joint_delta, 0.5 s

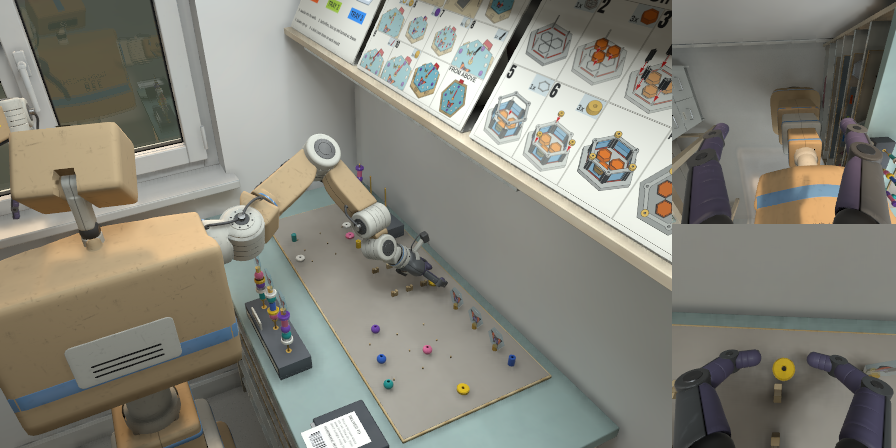R joints 113 52 111 113 28 -47 -61, 20 -785 36, -1 -76 -65, -100 1 0, 47, tips 0 -32 130, 0 32 131. L joints 157 -8 -144 77 -35 76 -88, 397 98 320, 0 0 -100, 0 -100 0, 126, tips 0 75 146, 0 -74 147. Torso joints 474. Base. Camera -953 -87 1001, 77 -32 -56, -42 -91 -5

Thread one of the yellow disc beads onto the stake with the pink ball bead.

R480530573483434479516476t500510500i500487500 L500499500499500500500500 B500500500
